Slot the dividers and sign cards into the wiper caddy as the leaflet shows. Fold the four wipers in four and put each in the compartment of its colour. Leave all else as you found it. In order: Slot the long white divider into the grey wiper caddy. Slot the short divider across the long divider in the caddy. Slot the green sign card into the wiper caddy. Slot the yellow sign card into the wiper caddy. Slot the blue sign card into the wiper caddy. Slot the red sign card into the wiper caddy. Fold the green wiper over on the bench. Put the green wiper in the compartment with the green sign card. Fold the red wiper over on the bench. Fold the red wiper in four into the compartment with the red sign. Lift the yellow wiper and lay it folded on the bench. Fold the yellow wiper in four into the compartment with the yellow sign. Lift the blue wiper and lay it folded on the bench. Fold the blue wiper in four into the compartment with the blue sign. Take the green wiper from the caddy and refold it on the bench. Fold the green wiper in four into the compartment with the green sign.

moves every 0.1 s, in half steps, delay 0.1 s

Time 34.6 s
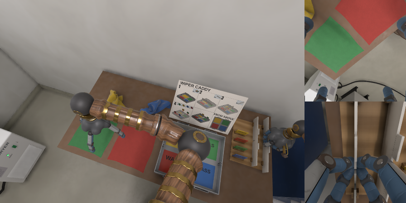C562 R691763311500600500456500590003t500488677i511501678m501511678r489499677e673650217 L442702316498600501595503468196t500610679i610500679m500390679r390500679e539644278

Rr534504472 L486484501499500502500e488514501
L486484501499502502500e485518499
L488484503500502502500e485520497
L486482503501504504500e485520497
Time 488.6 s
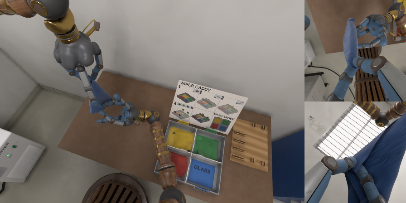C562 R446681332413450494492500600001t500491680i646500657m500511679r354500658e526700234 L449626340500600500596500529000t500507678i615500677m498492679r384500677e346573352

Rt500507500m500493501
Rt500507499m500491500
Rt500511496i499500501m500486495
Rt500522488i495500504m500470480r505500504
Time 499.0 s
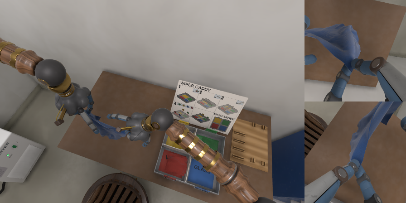C562 R476698311448584512545516588000t500498680i616500677m496511683r385500677e586644230 L428674326500600500421500438000t500502676i615500677m505489680r384500677e332568346

R496494491496502484500 L492512494500480500500
R496494491497502486500 L492514494500480500500
R496494491495504487500 L492514494500482500500
R496494493495504487500 L492512494500484500500e496502501
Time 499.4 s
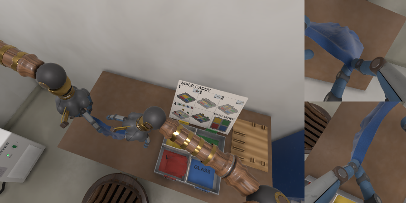C562 R476697309457590510549513586000t500498680i616500677m495511683r385500677e586639238 L427677325500600500432500427000t500502676i615500677m505489680r384500677e332570346

R496496493497502486500 L490512494502486500500
R496496491497502486500 L492512494502486500500
R496494493497502486500 L494510493
R497494495497502486500 L492510494
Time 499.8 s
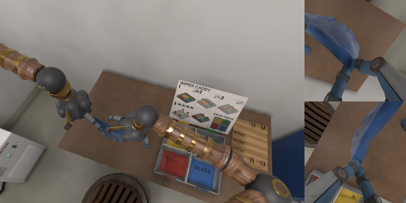C562 R475696308467594508552511585000t500498680i616500677m495511683r385500677e585635246 L426680324500600501441500420000t500502676i615500677m505489680r384500677e331571346

R494494493495502487500 L492512494
R494494493497502488500 L492512494
R494496493497502488500 L494512493
R494496493495502489500 L494510493
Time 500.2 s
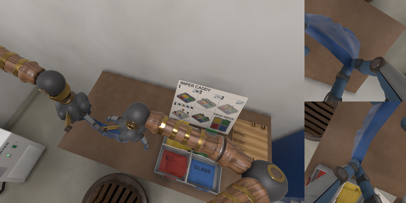C562 R475695307476597507554507584000t500498680i616500677m495511683r385500677e583631254 L424683323500600501440500420000t500502676i615500677m505489680r384500677e331573346

R494496493497502488500e488480538 L495510495
R494496493498502490500e487482534 L495510495
R494496493498502490500e485484534 L494510493
R495498495498502490500 L494510493
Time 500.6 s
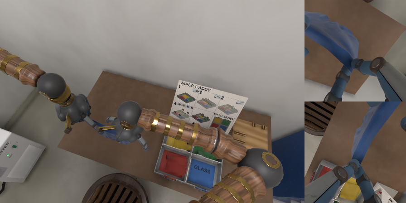C562 R474695306484599505556505582000t500498680i616500677m495511683r385500677e580627262 L423686323500600500440500420000t500502676i615500677m505489680r384500677e330575347

R495498495496502491500 L495510495
R494496493496502493500 L495510495
R494496493498502492500 L494508493
R497498495498502492500 L494508493
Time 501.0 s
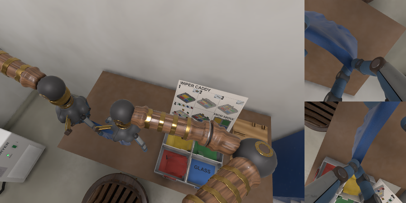C562 R473694305491600502558503581000t500498680i616500677m495511683r385500677e577625268 L422688322500600501440500420000t500502676i615500677m505489680r384500677e330577347

R497498495498500492500 L495508495
R495498495499500494500 L495508495
R495498495499500494500 L495508495
R497498495499502494500 L497508495
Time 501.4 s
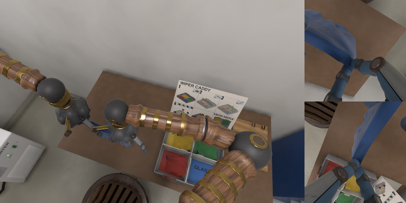C562 R473694304496600501559501581000t500498680i616500677m495511683r385500677e574624272 L421690321500600500440500420000t500502676i615500677m505489680r384500677e329578347

R495498495499502496500 L497508495
R495500495 L497506495
R497500495500500498500 L495506495
R497500495499500496500 L497506495
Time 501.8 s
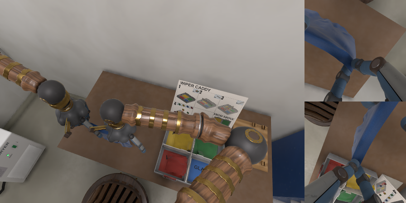C562 R472694304499600501559500581000t500498680i616500677m495511683r385500677e572624275 L420692321500600501440500420000t500502676i615500677m505489680r384500677e329580347

R497498495 L497506495e502500501
R497496497 L497504497
L499502496
R499498496
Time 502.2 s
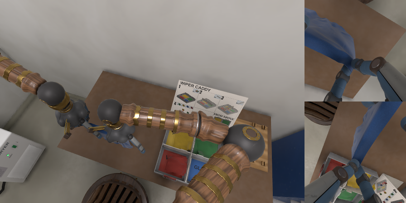C562 R471694303500600500559500581000t500498680i616500677m495511683r385500677e571623276 L420694320500600501440501420000t500502676i615500677m505489680r384500677e329580347

hold
hold
hold
hold
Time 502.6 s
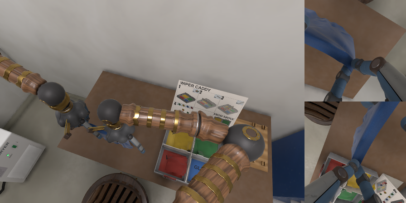C562 R471694303500600500559500581000t500498680i616500677m495511683r385500677e571623276 L420694320500600501440501420000t500502676i615500677m505489680r384500677e329580347

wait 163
R501502498 L500502498
R501508498 L500508498
R500516498 L500516498
R502524500 L500524500
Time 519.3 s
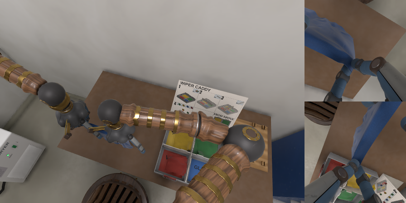C562 R471695303500600500559500581000t500498680i616500677m495511683r385500677e571624276 L420695320500600501440500420000t500502676i615500677m505489680r384500677e329582348

R502530500 L500530502
R502532500e499512496 L498532500
R502534500e499512496 L498532500
R502534500e499516494 L498534500
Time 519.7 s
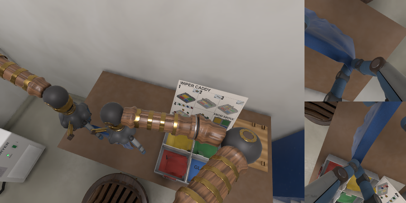C562 R472702304500600500559500581000t500498680i616500677m495511683r385500677e571628274 L419702321500600500440500420000t500502676i615500677m506489680r384500677e330588348

R502534501e499516494 L500534502
R502534501 L500534502
R506532507 L500530510
R507528513 L503528514e503518503
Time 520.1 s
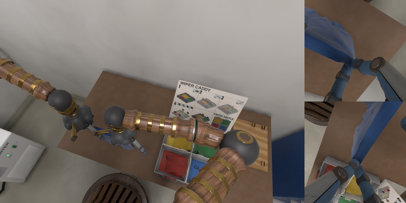C562 R472710305500600500559500581000t500498680i616500677m495511683r385500677e571632273 L419710322500600500440500420000t500502676i615500677m506489680r384500677e330594349

R508524519 L507524519e509514504
R510520524 L508520525e509510504
R510516526 L510516526e507506504
R510516526 L510516526e507508504
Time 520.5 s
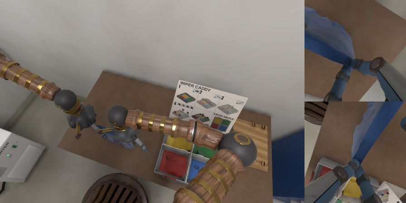C562 R474716310500600500559500581000t500498680i616500677m495511683r385500677e570633273 L421716328500600500440500420000t500502675i615500677m506489680r384500677e332596350

R510516526 L508516527e509508504
R510516526 L508516527
R510516526 L510516526
R510518524 L510518526
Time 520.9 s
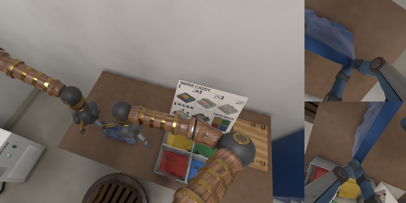C562 R476720317500600500559500581000t500498680i616500677m495511683r385500677e570634273 L423720334500600500440500420000t500502675i615500677m506489680r384500677e334598351

R510518524 L508518525
R510520524 L508518525
R510520524e494502508 L510520524
R510520524e492500510 L509522522
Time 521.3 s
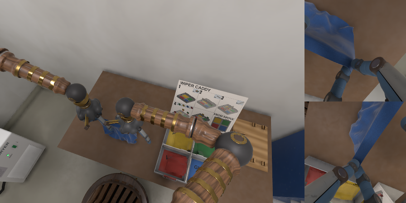C562 R479725323500600500559500581000t500498680i616500677m495511683r385500677e568635274 L425724341500600500440500420000t500502675i615500677m506489680r384500677e336602351

R510520524 L507520523
R509522522 L508520525e517512504
R509522522 L508520525e517512504
R509520522 L509520522e513516503
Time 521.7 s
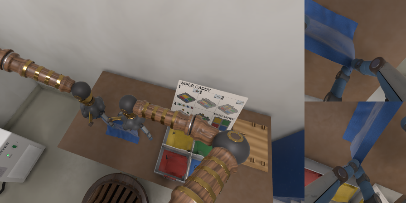C562 R481730329500600500559500581000t500498680i616500677m495511683r385500677e567636275 L427729347500600500440500420000t500502675i615500677m506489680r384500677e339604352

R509520522 L509522522e513518503
R509520522 L508520525e515518503
R510520524 L508520525e515518503
R510520524 L509520522e515516503
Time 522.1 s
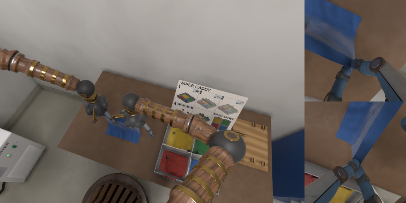C562 R483735335500600500559500581000t500498680i616500677m495511683r385500677e565638277 L429734353500600500440500420000t500502675i615500677m506489680r384500677e341608353

R509522522 L509520522
R509522522 L508520525
R509522522 L508522525
R508520525 L507520523
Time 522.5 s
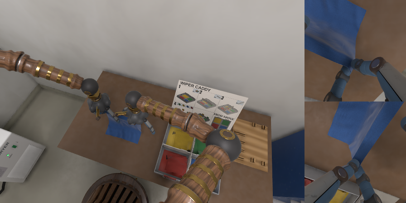C562 R485740340500600500559500581000t500498680i616500677m495511683r385500677e562640278 L431740358500600500440500420000t500502675i615500677m506489680r384500677e344612353

R508520525 L507520523
R509520522 L508520525
R509518521e487504513 L509518521e521514501
R508514517 L508514517
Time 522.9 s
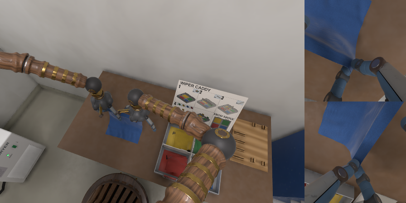C562 R486745346500600500559500581000t500498680i616500677m495511683r385500677e560642280 L433745364500600500441500420000t500502675i615500677m506489680r384500677e347615353

R505508511 L505508511
R503506505 L501504506
L500502502
hold
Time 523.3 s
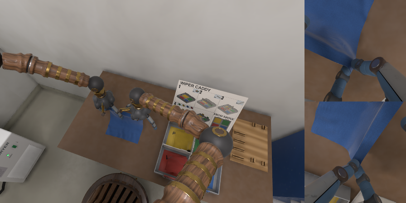C562 R487747349500600500559500581000t500498680i616500677m495511683r385500677e559642281 L434747367500600500440500420000t500502675i615500677m506489680r384500677e349617353

hold
hold
hold
R502498500
hold
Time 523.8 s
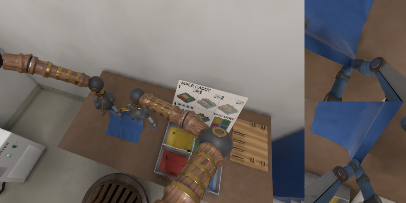C562 R487747349500600500559500581000t500498680i616500677m495511683r385500677e559642280 L434747367500600501440501420000t500502675i615500677m506489680r384500677e349617353

R501498498
hold
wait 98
R501498494501500498500 L499498494501498498500
R498500490505500497500 L497498488503498497500
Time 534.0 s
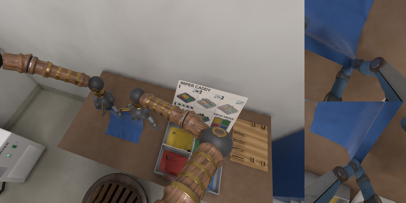C562 R488747349501600501559499581000t500498680i616500677m495511683r385500677e559642280 L434747367501600501441501419000t500502675i615500677m506489680r384500677e348617353

R496500482511498493500 L493500481509498494500
R494502475514496489500 L492502475514498491500
R493502469515496486500 L491504469516498490500e473508492
R492504465517496486500 L488504466516496488500e469514489
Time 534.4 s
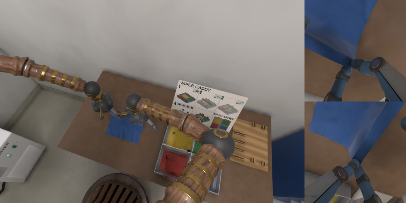C562 R487748345507599510557487581000t500498680i616500677m495511683r385500677e560643279 L433748362507599510443512419000t500502675i615500677m506489680r384500677e343618352

R492508465518498488500 L490506465518496488500
R492510467516500488500e497510497 L490510465518498488500
R493510469516500488500e494510499 L490510467516500488500
R493512469516500488500e492514500 L488512468516500490500
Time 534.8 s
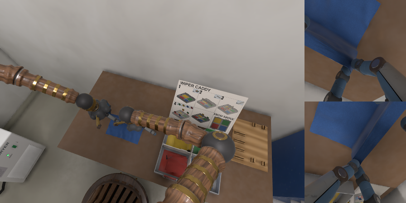C562 R485750338516596523554472579000t500498680i616500677m494511683r385500677e561645277 L431749356515596522446527421000t500502675i615500677m506489680r384500677e334624347

R492512467514500489500 L488512468516500490500
R493512469514500491500 L490514467516500490500
R493514469514500491500 L490516467516500490500
R493518469512500489500 L491516469514500491500
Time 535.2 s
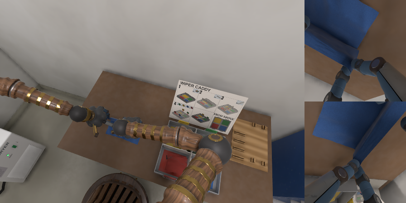C562 R484753332522591534552459575000t500498680i616500677m494511683r385500677e559650276 L430752349522592533448540425000t500502675i615500677m506489680r384500677e325635340

R495518470512500489500 L491518471512500491500
R494518473512500491500e482518502 L491520471512500491500
R494520475510500491500 L492522473512500491500
R496522474510500491500 L492522475513500493500
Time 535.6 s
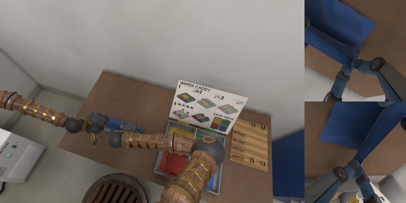C562 R482757327528586542549450571000t500498680i616500677m494511683r385500677e555654276 L428757344529587541451550429000t500502675i615500677m506489680r384500677e319645332

R496524474510500491500 L492524475513500493500e484542467
R496524474510500491500 L492524475511500493500e484538467
R496524476509500494500 L493524477511498493500e484536467
R495526481507500494500 L493526479509498494500e488534468
